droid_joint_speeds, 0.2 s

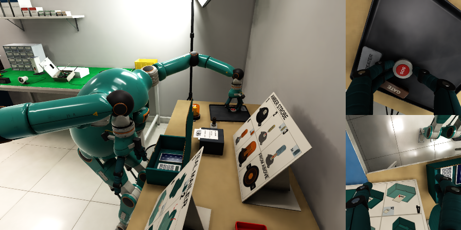R joints 108 125 -63 130 117 -93 -56, 328 -394 165, 0 0 -100, -1 100 0, 126, tips 0 -75 146, 12 74 147, -12 74 147. L joints 115 83 -98 75 -74 76 -126, 578 445 21, 0 1 -100, -77 -63 -1, 36, tips 0 27 145, 12 -26 146, -12 -27 146. Torso joints 362. Base. Camera 622 -780 615, -31 82 -48, 94 35 -2

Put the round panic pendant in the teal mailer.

[0.00, 0.00, 0.00, 0.00, 0.00, 0.00, 0.00, 0.00, 0.000, 0.000, 0.000, 0.000, 0.000, 0.000, 0.000, 0.000, 0.000, 0.18, 0.08, 0.08, 0.07, -0.01, 0.25, 0.16, 0.83, 0.000, 0.000, 0.000, 0.000, 0.000, 0.000, 0.000, 0.000, 0.000, 0.000, 0.000, 0.000, 0.00]
